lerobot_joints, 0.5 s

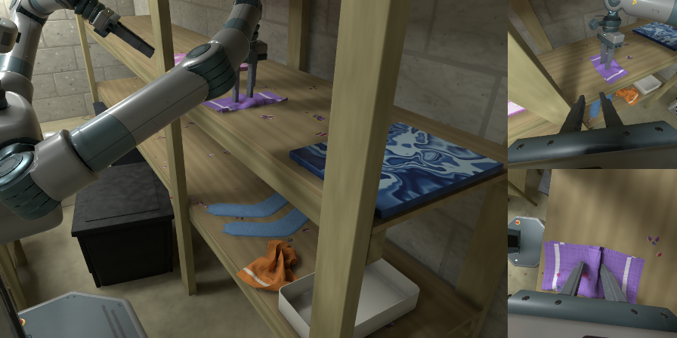R joints 115 10 -95 56 -64 97 -39, 707 -27 495, 1 14 -99, 100 -4 0, 41. L joints 147 52 -95 130 100 -71 -118, 489 156 628, 70 -31 -64, -40 -92 0, 36. Torso joints 469. Base. Camera 66 -1037 878, 49 73 -47, 83 -56 0
{"right_j1.pos": 115.2, "right_j2.pos": 10.0, "right_j3.pos": -94.9, "right_j4.pos": 55.8, "right_j5.pos": -63.9, "right_j6.pos": 97.0, "right_j7.pos": -39.4, "right_grip.pos": 32, "left_j1.pos": 146.6, "left_j2.pos": 52.0, "left_j3.pos": -94.5, "left_j4.pos": 130.2, "left_j5.pos": 99.9, "left_j6.pos": -70.9, "left_j7.pos": -118.5, "left_grip.pos": 28, "t1.pos": 469.0, "forward.pos": 0.0, "left.pos": 0.0, "turn_left.pos": 0.0}

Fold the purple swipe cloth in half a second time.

{"right_j1.pos": 114.9, "right_j2.pos": 10.5, "right_j3.pos": -95.0, "right_j4.pos": 56.1, "right_j5.pos": -64.1, "right_j6.pos": 96.9, "right_j7.pos": -39.5, "right_grip.pos": 17, "left_j1.pos": 146.6, "left_j2.pos": 51.9, "left_j3.pos": -94.6, "left_j4.pos": 130.0, "left_j5.pos": 99.9, "left_j6.pos": -70.9, "left_j7.pos": -118.5, "left_grip.pos": 28, "t1.pos": 468.5, "forward.pos": -0.1, "left.pos": 0.0, "turn_left.pos": 0.0}
